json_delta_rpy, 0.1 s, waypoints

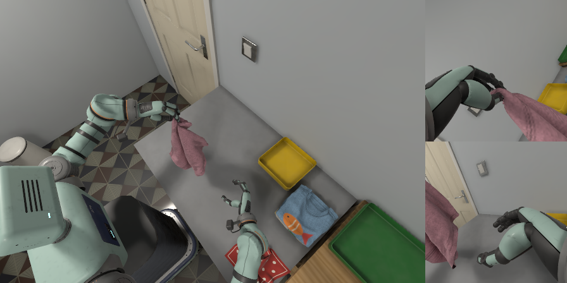R 518 -197 233, -15 88 -46, 98 20 6, 56, tips 12 5 104, 18 74 105, 3 74 105. L 506 45 461, 48 -24 -84, -75 39 -54, 0, tips 15 -41 101, 24 -47 104, 4 -46 103. Base. Camera 407 -357 983, 23 42 -88, 77 -63 -11

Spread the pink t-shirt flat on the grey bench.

{"right": {"position": {"x": 9.7, "y": 24.1, "z": 4.5}, "rotation": {"roll": 6.5, "pitch": 3.3, "yaw": -1.5}, "grip": 0.71, "thumb": {"thumb_x": 0.0, "thumb_y": -0.4, "thumb_z": 0.0}, "index": {"index_x": 0.0, "index_y": 0.8, "index_z": 0.0}}, "left": {"position": {"x": 9.2, "y": 14.5, "z": 52.0}, "rotation": {"roll": -1.2, "pitch": -2.1, "yaw": 0.0}, "thumb": {"thumb_x": 0.6, "thumb_y": -15.9, "thumb_z": -9.0}, "index": {"index_x": -6.6, "index_y": 13.6, "index_z": -6.9}, "middle": {"middle_x": 0.2, "middle_y": 5.3, "middle_z": -2.5}}, "base": {"forward": -0.1, "left": 0.9, "turn_left": 0.0}}
